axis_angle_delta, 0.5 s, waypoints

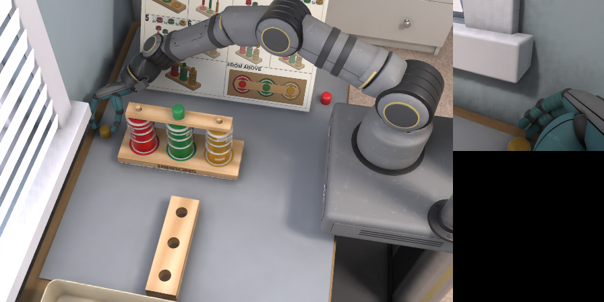R 680 -8 801, 5 62 -79, 100 -8 0, 31, tips 13 17 105, 20 61 106, 5 60 106. Base. Camera 296 720 1848, 8 -56 -83, -99 -16 2

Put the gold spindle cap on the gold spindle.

position: 0.0 0.0 -1.8; rotation: 0.40 -0.89 -0.24 0.2; gripper: 0.6; thumb: 0.0 1.2 -0.3; index: -0.1 -0.9 -0.2; middle: 0.0 -1.0 -0.3
base: 0.0 0.0 0.0
